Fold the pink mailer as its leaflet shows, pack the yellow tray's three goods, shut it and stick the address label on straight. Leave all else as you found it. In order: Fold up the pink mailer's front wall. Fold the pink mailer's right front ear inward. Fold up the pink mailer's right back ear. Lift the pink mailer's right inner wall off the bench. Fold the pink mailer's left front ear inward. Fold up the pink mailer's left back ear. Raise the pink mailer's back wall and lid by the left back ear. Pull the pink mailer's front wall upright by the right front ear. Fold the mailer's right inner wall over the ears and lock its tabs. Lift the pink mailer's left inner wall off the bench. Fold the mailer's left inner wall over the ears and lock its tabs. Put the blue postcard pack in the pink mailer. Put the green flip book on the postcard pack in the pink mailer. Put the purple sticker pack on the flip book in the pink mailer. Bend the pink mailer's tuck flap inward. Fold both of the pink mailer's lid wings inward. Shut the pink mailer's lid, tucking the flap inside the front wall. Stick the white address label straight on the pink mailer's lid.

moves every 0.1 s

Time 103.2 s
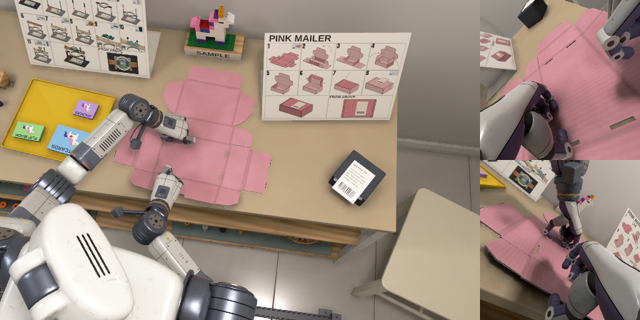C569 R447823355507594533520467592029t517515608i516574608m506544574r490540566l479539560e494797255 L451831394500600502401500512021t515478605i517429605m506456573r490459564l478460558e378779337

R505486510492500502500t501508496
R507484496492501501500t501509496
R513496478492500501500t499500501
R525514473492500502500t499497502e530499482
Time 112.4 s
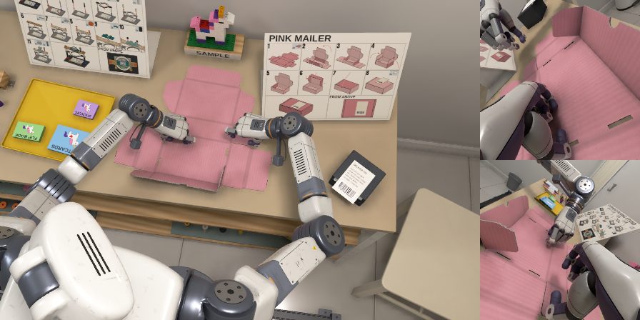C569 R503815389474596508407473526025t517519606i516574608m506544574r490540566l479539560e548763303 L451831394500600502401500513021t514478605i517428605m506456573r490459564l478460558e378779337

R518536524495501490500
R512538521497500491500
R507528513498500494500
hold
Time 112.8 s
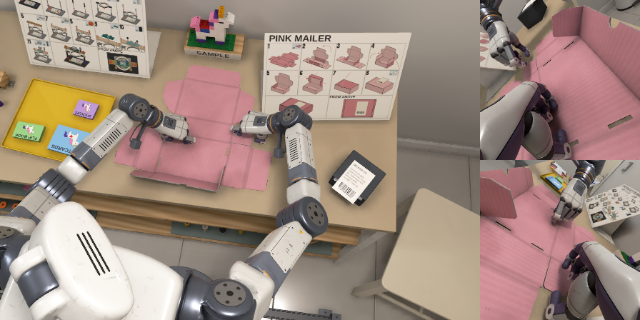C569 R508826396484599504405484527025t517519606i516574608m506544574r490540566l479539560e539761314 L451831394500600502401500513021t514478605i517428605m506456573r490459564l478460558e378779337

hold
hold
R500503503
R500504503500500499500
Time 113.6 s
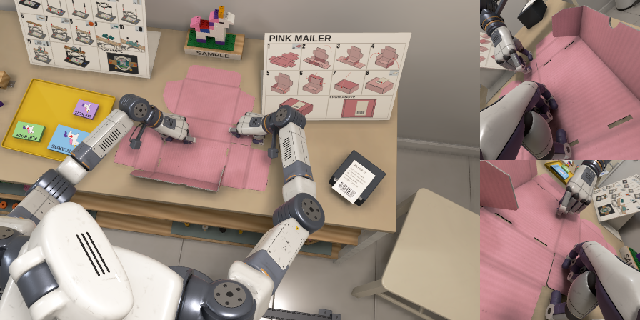C569 R506830396491600503404491528025t517519606i516574608m506544574r490540566l479539560e537761316 L451831394500600502401500513021t514478605i517428605m506456573r490459564l478460558e378779337

R491506503
R493505503500500502500
R495501502501500509500t500502500
R496497502504500516500t501503500
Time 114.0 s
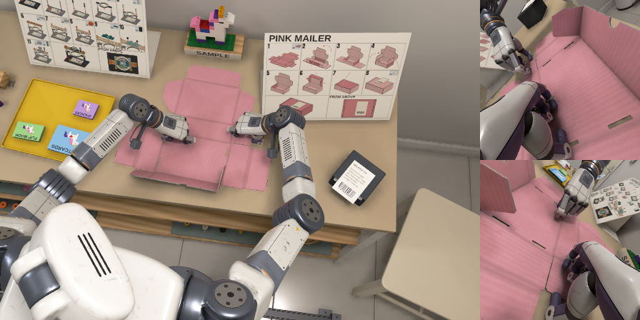C569 R505830396486599504405485528027t516517607i516574608m506544574r490540566l479539560e537761316 L452831394500600502401500513021t514478605i517428605m506456573r490459564l478460558e378779337

R496493502505500520500
R494489503505500520500
R491486503503500514500t501505498
R488485504t502506497
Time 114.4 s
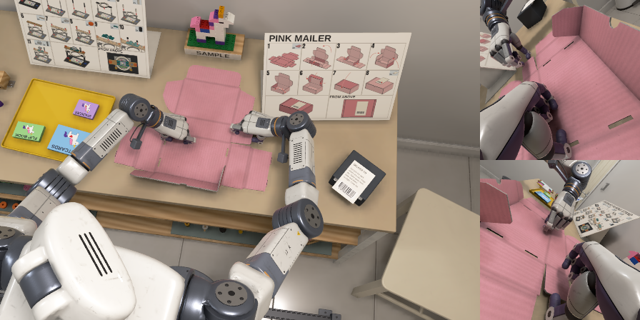C569 R504824396466593510411464527028t516515608i516574608m506544574r490540566l479539560e536764314 L452831394500600502401499513021t514478605i517429605m506456573r490459564l478460558e378779337

R483484505500499501500t502507497
R479486506499499498500t502508497
R473489507498499495500
R469493508497499493500t502506498
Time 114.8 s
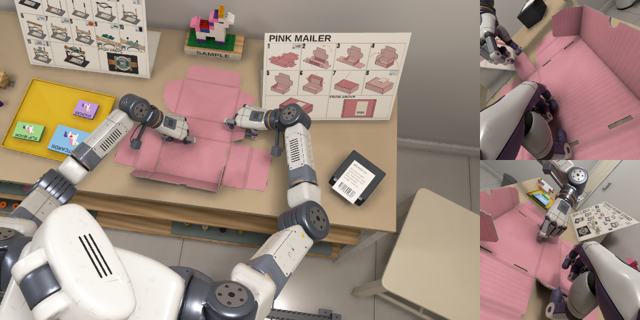C569 R499816398471595510409469527022t517522604i516574608m506544574r490540566l479539560e539762312 L452831394500600502401500513021t514478605i517429605m506456573r490459564l478460558e378779337

R468499508496499492500e496495508
R470505508496500492500e493495510
R472509507497500495500t501497502e490498509
R474511507t500494503
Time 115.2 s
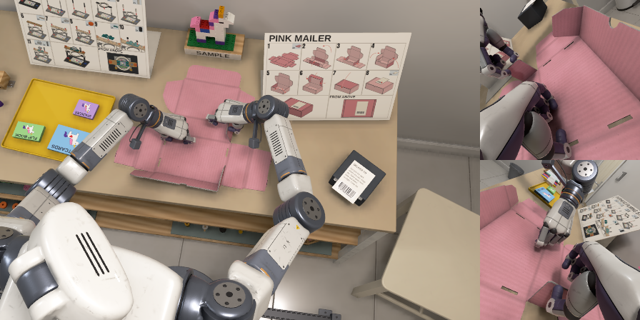C569 R487816400481598506406480527019t518524604i516574608m506544574r490540566l479539560e537760316 L451831394500600502401500513021t514478605i517428605m506456573r490459564l478460558e378779337

R476512507t499494503
R477512508500500503500t498496502
R479517507501500503500t498497502
R483522507501500503500
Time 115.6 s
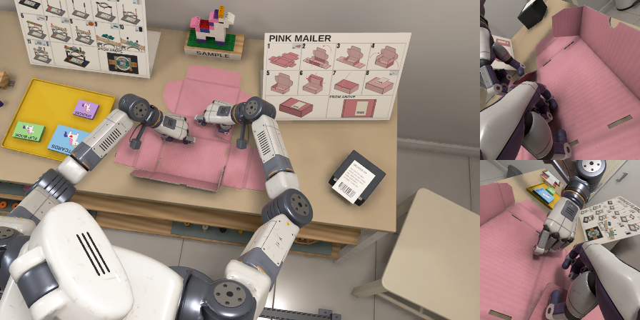C569 R478821402478597507407477527025t517519607i516574608m506544574r490540566l479539560e530762319 L451831394500600502401500513021t514478605i517428605m506456573r490459564l478460558e378779337

R487524506t500498501
R490524505t500499500
R494519504
hold
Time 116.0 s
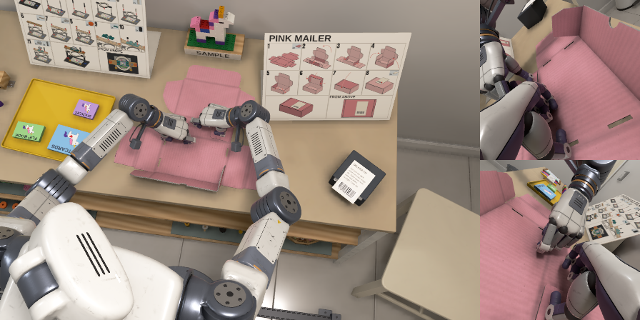C569 R475827402477597507407476527026t517518606i516574608m506544574r490540566l479539560e524764321 L451831394500600502401500513021t514478605i517428605m506456573r490459564l478460558e378779337

R503494501499500498500t501500500
R509477501498500497500t501500500
R514462501498500496500
R518461497498500496500t500501500e530484495
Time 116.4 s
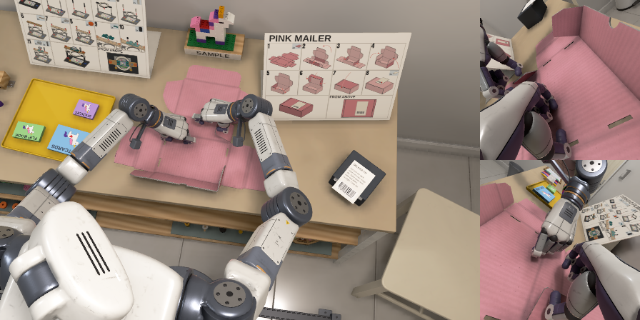C569 R478816402482598506406481527026t518518606i516574608m506544574r490540566l479539560e530762319 L451831394500600502401500513021t514478605i517428605m506456573r490459564l478460558e378779337

R528476489t499501500e533489487
R540491482e535496478
R547504475e534501470
R550508474
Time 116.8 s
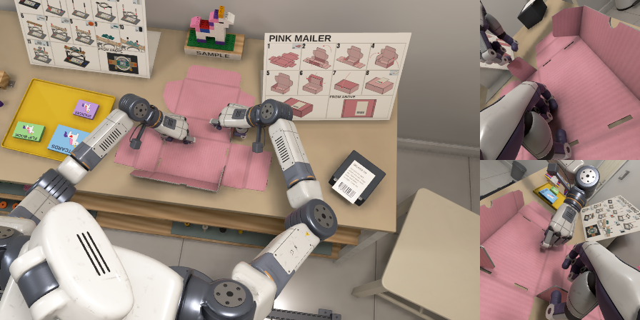C569 R494812393483598505405482527025t517519606i516574608m506544574r490540566l479539560e544759312 L451831394500600502401500513021t514478605i517428605m506456573r490459564l478460558e378779337

R549512473
R546515473
R541520473499500499500
R535525474
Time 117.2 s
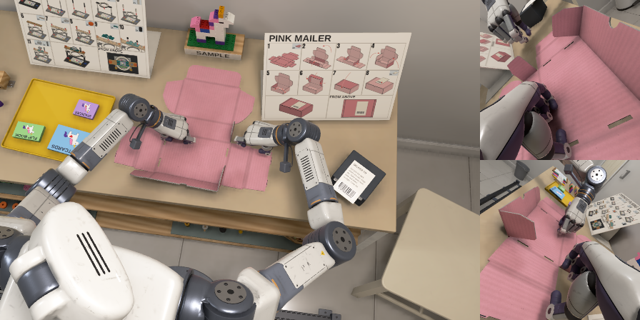C569 R512818381484599505405483527025t517519606i516574608m506544574r490540566l479539560e554760299 L451831394500600502401500513021t514478605i517428605m506456573r490459564l478460558e378779337

R532530475499500499500
R529530476
R519520485e507500487
hold
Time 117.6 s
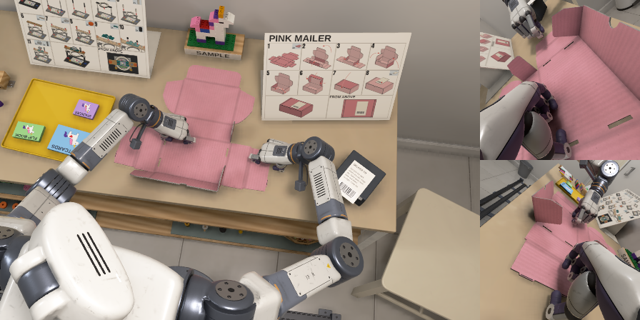C569 R522826372484599505405483528025t517519606i516574608m506544574r490540566l479539560e558762290 L451831394500600502401500513021t514478605i517428605m506456573r490459564l478460558e378779337

R501503503
hold
hold
R497512504498500496500
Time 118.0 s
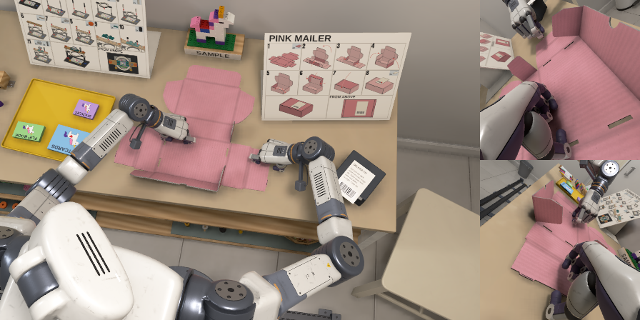C569 R522827372485599505405484528025t517519606i516574608m506544574r490540566l479539560e558761290 L451831394500600502401500513021t514478605i517428605m506456573r490459564l478460558e378779337

R494521504497500493500
R490518505498500494500
R490508505
R490506504
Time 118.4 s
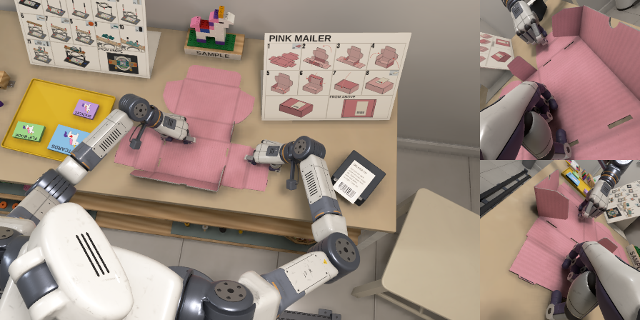C569 R519831373492600503404492528025t517519606i516574608m506544574r490540566l479539560e556762292 L451831394500600502401500513021t514478605i517428605m506456573r490459564l478460558e378779337

R493505503499499502500
R494501503501499509500
R495497502504500516500
R495493502506500521500t500503500
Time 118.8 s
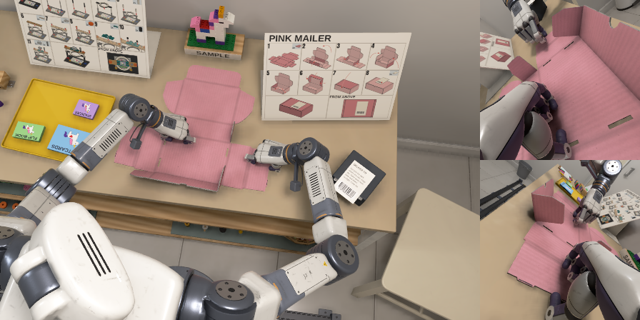C569 R518829373479598507406478527027t516516608i516574608m506544574r490540566l479539560e555763291 L451831394500600502401500513021t514478605i517428605m506456573r490459564l478460558e378779337

R495490502505500521500t501504499
R492487504503500514500t501505498
R489486505t501506497
R484485506500499499500t502507497
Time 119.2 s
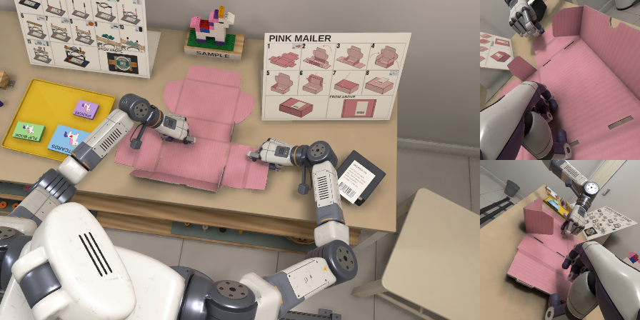C569 R517823373466593510411464527029t517515608i516574608m506544574r490540566l479539560e555765289 L452831394500600502401499513021t514478605i517429605m506456573r490459564l478460558e378779337

R482486506498499495500t502508496
R491487504497499493500t501508497
R503492501497499494500t501508497
R516505499497500495500e507492499
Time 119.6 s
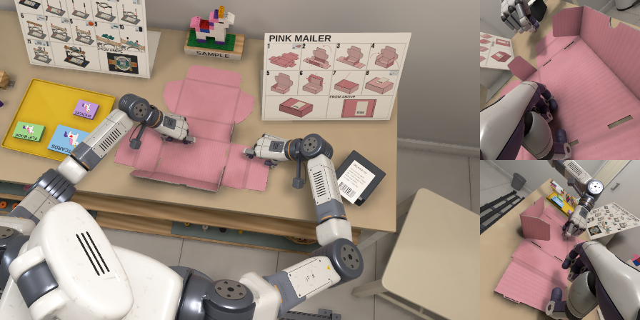C569 R517818373475597507407474526020t518523604i516574608m506544574r490540566l479539560e558762289 L451831394500600502401500513021t514478605i517428605m506456573r490459564l478460558e378779337

R524518498498500495500t499498501e504496500
R518532499t498496502e496504503
R506536501499500498500
R495526503t499498501
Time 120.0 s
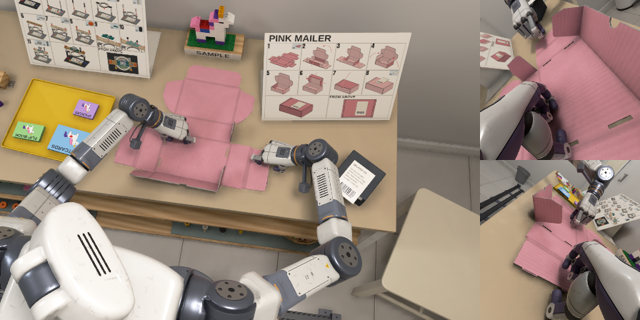C569 R522829372479598506406478527024t516520606i516574608m506544574r490540566l479539560e557763290 L451831394500600502401500513021t514478605i517428605m506456573r490459564l478460558e378779337

R488512505
R485505506t500499501
R482503506
R483492506501500504500
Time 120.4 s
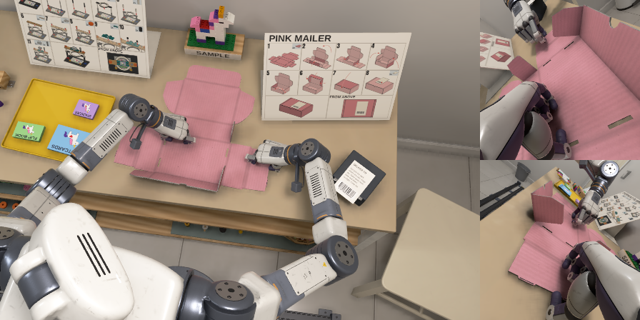C569 R518829373481598506406480528027t516517607i516574608m506544574r490540566l479539560e555764291 L451831394500600502401500513021t514478605i517428605m506456573r490459564l478460558e378779337

R480481506502499508500
R478471507502499509500
R476468507501499508500t501507497
R473470508501500508500t501508497
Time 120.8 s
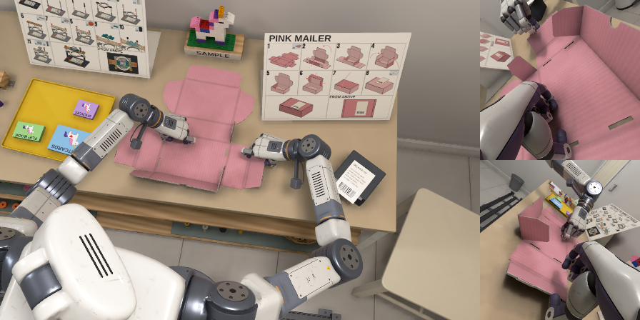C569 R512817374471595509408470526027t516516607i516574608m506544574r490540566l479539560e557763289 L452831394500600502401499513021t514478605i517429605m506456573r490459564l478460558e378779337

R472475508501500508500t501508497
R474477508501500507500t502505498e499499502
R475477508502500507500e499498503
R474480508501500506500
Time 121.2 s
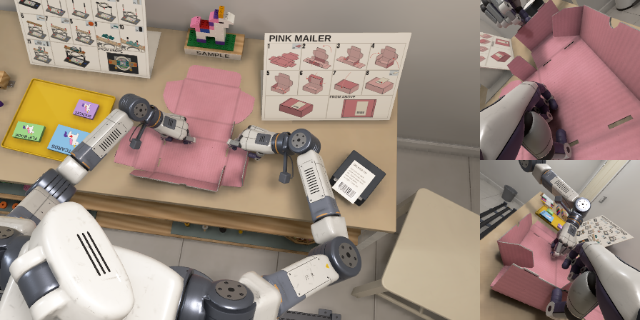C569 R501807376462592511412461525022t517522605i516574608m506544574r490540566l479539560e557762290 L451831394500600502401500513021t514478605i517428605m506456573r490459564l478460558e378779337

R471482508501500506500t501501500
R468486510501500504500t501500501
R465490510501500503500t500499501
R465496510t499499501
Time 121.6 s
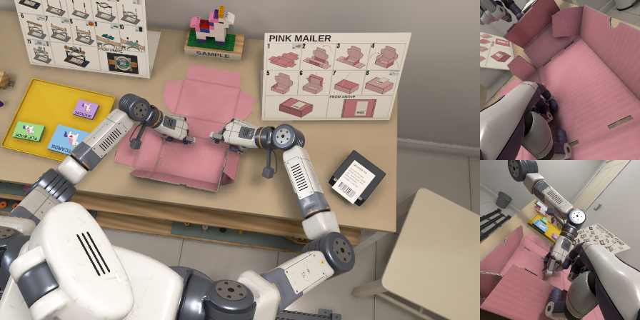C569 R488801379458590512414456525022t518521605i516574608m506544574r490540566l479539560e554764293 L451831394500600502401500513021t514478605i517428605m506456573r490459564l478460558e378779337

R473500509t499499501
R501504503499500498500t499499501
R531507497498500496500t499498501e513491492
R548512494498500495500t499498501e518488487
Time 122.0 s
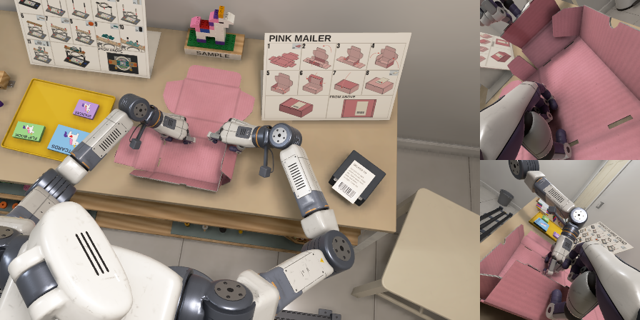C569 R491802378461592511412460525024t517520606i516574608m506544574r490540566l479539560e554764294 L451831394500600502401500513021t514478605i517428605m506456573r490459564l478460558e378779337

R549516494498500495500
R546519494497500493500
R543517494496500491500
R530500492496500489500
